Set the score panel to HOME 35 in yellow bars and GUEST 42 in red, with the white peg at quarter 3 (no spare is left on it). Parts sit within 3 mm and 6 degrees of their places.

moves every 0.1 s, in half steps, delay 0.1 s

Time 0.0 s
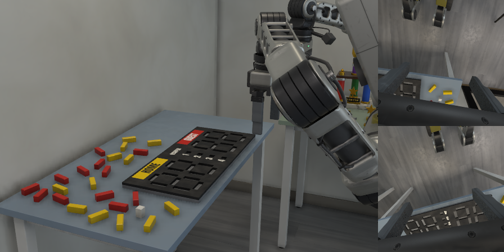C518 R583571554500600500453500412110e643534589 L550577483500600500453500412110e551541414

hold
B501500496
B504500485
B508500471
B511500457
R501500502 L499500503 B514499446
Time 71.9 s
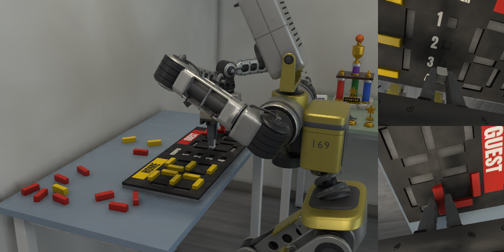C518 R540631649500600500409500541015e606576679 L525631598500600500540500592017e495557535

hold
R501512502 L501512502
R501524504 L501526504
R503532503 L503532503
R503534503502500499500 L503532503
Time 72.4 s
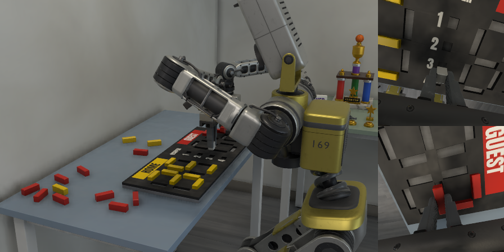C518 R540633649500600500409500540015e605577679 L525633598500600500540500592017e495558536

R501526502 L501526502500502500500
R500518500 L500520500
R500514500 L500514500
R500514500 L500512500
L500508500
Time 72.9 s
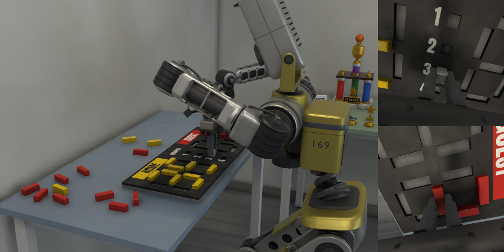C518 R540640649500600501409500540015e605578679 L525640599501600500540500591017e495561538

hold
hold
R500500500499500498518 L500502500499500498516
hold
R500500500500500500500 L500500500
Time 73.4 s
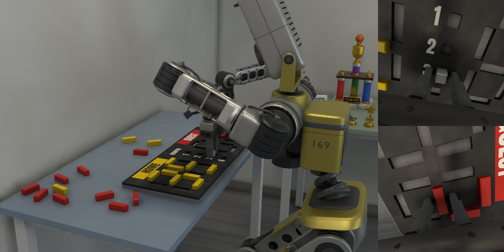C518 R540641649501600500409501541033e605579679 L525641599501600500540500591033e495562538

hold
R500488500 L500486500
R500468500 L499464498
R487456498500504500500 L487450485501504502500
R467454496500510500500 L468450460501512502500
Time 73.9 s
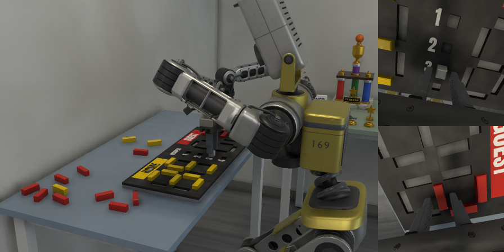C518 R540637649500600500409500541033e605578679 L525636598501600500541500591033e495560537

R447462492500516500500e448458494 L448462437500520500500
R429474489500522500500e429454489 L438478423500526500500
R420486488500526500500e422462485 L433492416500530500500
R419494488500528500500e421472481 L431498415500532500500
R419498488500528500500e422478479 L431500415498534501500
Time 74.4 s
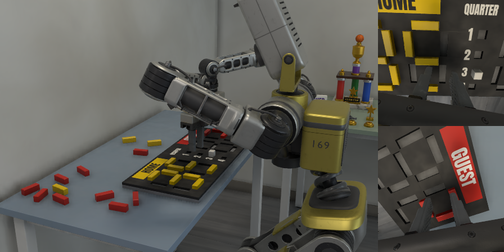C518 R525629647501600500417500555033e590568677 L512629581500600500558499582033e488558515

R419500488501528502500e425484476 L431502415498534501500
R419500488501528502500e428488472 L433502414498532501500
R418500486501528502500e427492469 L433500414500532500500
R420500486499528503500e430494466 L431500415500534500500
R420500488499528503500 L431500415500534500500
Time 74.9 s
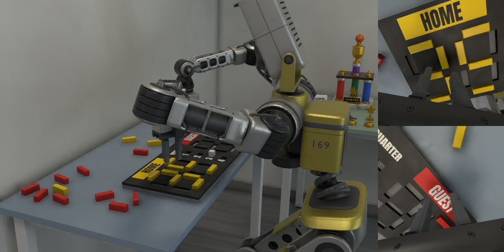C518 R500629643501600500437500578033e568564669 L491629555500600500582499557033e487564486

R419502490500526500500 L432500417500532500500
R419504488500526500500 L432502417498532501500
R425508488501528502500 L437506419498534501500
R434514491501528502500 L444512430500534500500e525520452
R452518494501524502500 L458518448500530500500
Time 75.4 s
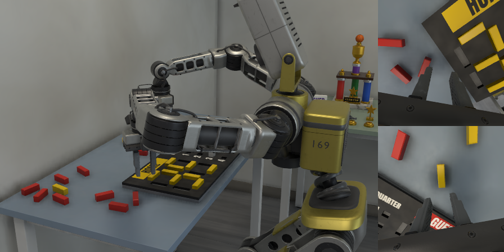C518 R480630640501600500457501590033e550566657 L474629534501600500595499532033e493573465

R472522496501520502500 L473524469501524502500
R487518500501514502500 L487520485499516503500
hold
L500502500
hold
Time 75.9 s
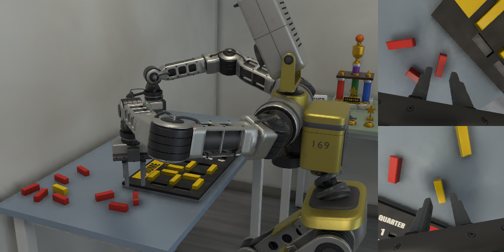C518 R473634638500600500472500596033e543570652 L468634526500600500599500514033e496576460

hold
R499518498 L500518500
R499536496 L500536500
R499542496501500497500 L500542500501498497500
R500534500 L500534500
R500524500 L499524498500500500500
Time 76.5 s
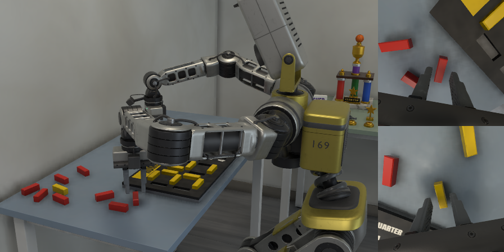C518 R473640638500600500472500596033e542572652 L468640526501600500599499514033e495579460

R500516500 L500516500
R500508500 L500508500
hold
hold
R500500500498500501467 L500500500500500500467
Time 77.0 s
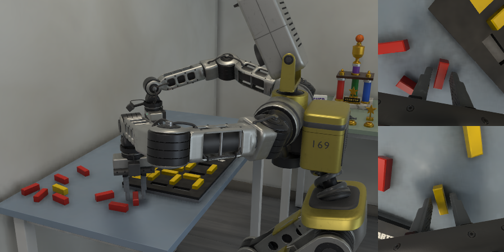C518 R473644638500600501472500596033e542574652 L468644526501600500599499514033e495580460

hold
hold
hold
L500498500
R500494500 L500492500
R500484500 L501482502
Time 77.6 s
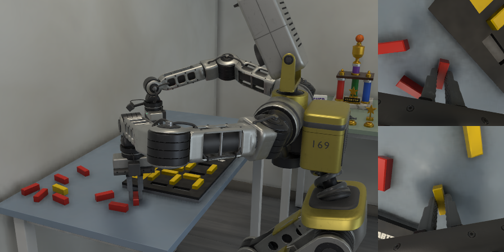C518 R473644638500600500472500596015e542574652 L468644526501600500599499514015e495580460

R503464501 L504456505500504500500
R508446504 L508434512500506500500
R523438512 L524432536500510500500e491462526
R542440520 L539444563500512500500
R560456529 L551464580500512500500
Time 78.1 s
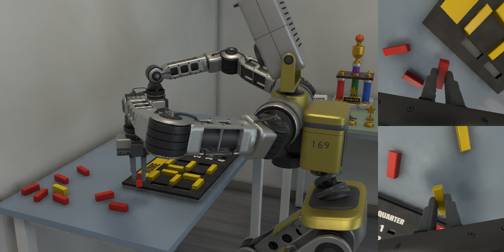C518 R475633639500600500472500596015e545569654 L470632530501600500600499510015e495575462

R567472533e566470542 L555482587500512500500
R572484536 L556494591500514500500
R575490537 L558498591502514499500
R575496539 L558500589502512499500
R575498537 L556500589500512500500e485480593
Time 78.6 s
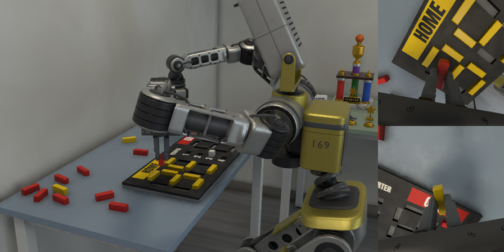C518 R494626648500600500472500596015e563562666 L485626554500600500600500497015e487567482

R575498537 L556500591500514500500e492482599
R575498539 L556500591502514499500e498488599
R575498537 L558500589502512499500e506490597
R575498537502498499500 L558500589500512500500e513492599
R575498537 L556500589500514500500e519496599
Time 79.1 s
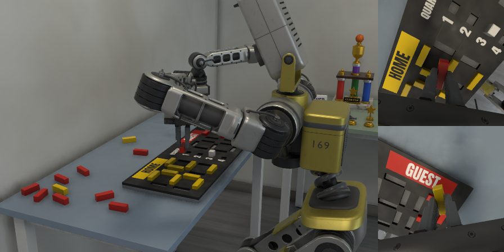C518 R516625660500600500472500596015e585565675 L502626581500600500599500484015e485563509

R575498537 L556500589502514499500
R575498537 L556498589502512499500
R575498537 L556500591502512499500
R575498537 L558502591502514499500
R575496537 L555508587500514500500
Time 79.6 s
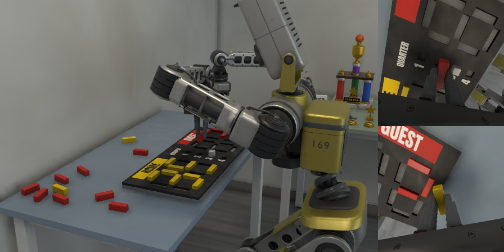C518 R537625670500600500471500596015e607574678 L518626607501600500596499472015e493563536

R567496533 L547518575501512502500
R557498528 L538528561503512501500
R543498522 L522534537502510499500
R528500514 L509532516500508500500
R513500506 L501518504
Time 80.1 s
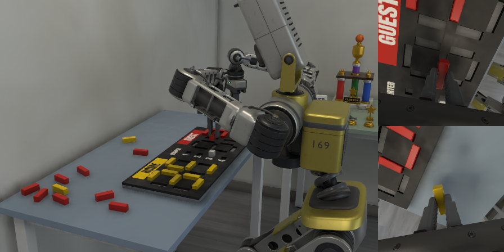C518 R552624678500600500471500596015e622587677 L528632622500600500592499462015e504569555

L501506502
hold
R500500500
L499502498
L499514498502502499500
L499526498
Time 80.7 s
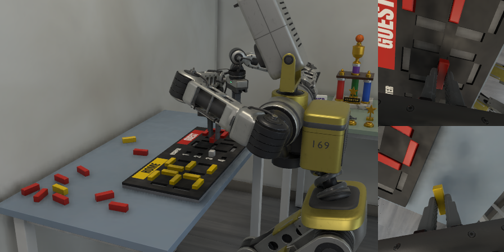C518 R554624679500600500471500596015e623589676 L528634623500600500592500460015e504571556

L499526498
L498518501
L500514500
L500512500
L500510500
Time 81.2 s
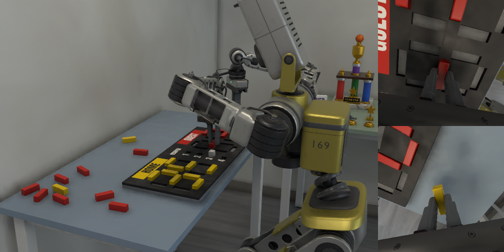C518 R554624679500600500471500596015e623589676 L528640623500600500591500459015e503573556

hold
hold
L500500500500500500518
hold
hold
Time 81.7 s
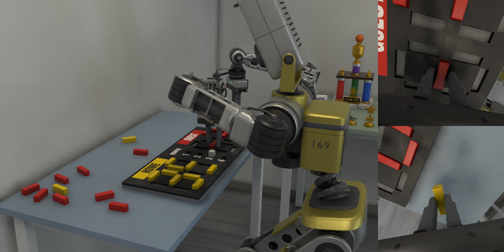C518 R554624679500600500471500596015e623589676 L528641623500600500591500459033e503574556

hold
R499500496 L500496500
R495500483500502500500 L500476500
R487500464500506500500 L496454495500498500500
R481500447500512500500 L480448471500490500500
R477502434498514501500 L462454445500480500500
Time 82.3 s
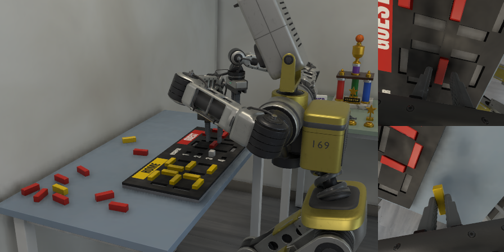C518 R552624675500600501473500596015e622587677 L528636622500600501592500460033e503571555

R472502425498514501500 L449468424500470500500
R471502421500516500500 L443484413499464498500e451470413
R472502419500516500500 L439494408499462498500
R472502419498516501500 L439500408498462501500
R472502419498516501500 L439502408498462501500
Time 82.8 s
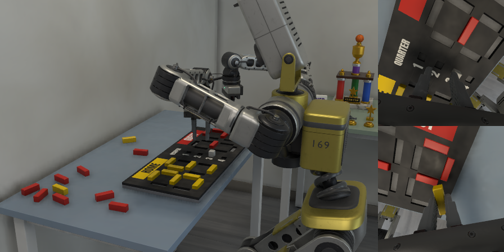C518 R546625657500600501486499599015e612579678 L516629604501600501599499484033e491563533

R472502419500516500500e437448495 L439500408498462501500
R470500419500514500500e429446489 L439500408498462501500
R470500419498514501500e427450483 L439500408498462501500
R470502419498516501500e426452479 L439500408500464500500
R472502419498516501500 L439500408500464500500
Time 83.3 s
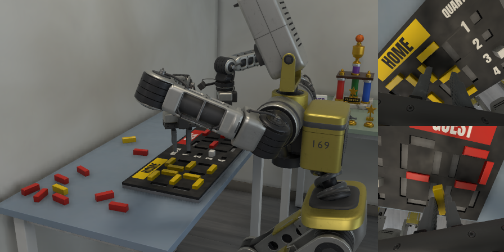C518 R537625632500600500502500600015e594565676 L498629576500600501597500524033e485562506

R472502419500516500500 L440500410497462499500
R471502421500516500500 L440502410497462499500e516508411
R471502421498516501500 L439500408498462501500
R471502421499516503500 L439500408498462501500
R472502419500516500500 L440500410498462501500
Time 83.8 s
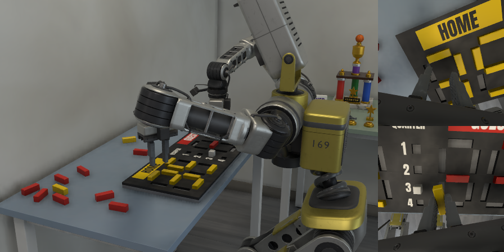C518 R529626609500600500517500599015e571554665 L481629550501600501582499557033e489565479

R472502419500514500500e433474435 L440500410500462500500
R471508421498514501500e438478431 L437502409500464500500
R471512423498516501500e441488435 L440502410498464501500
R477524434500516500500 L447508420498462501500
R482532449500514500500 L455516432498462501500
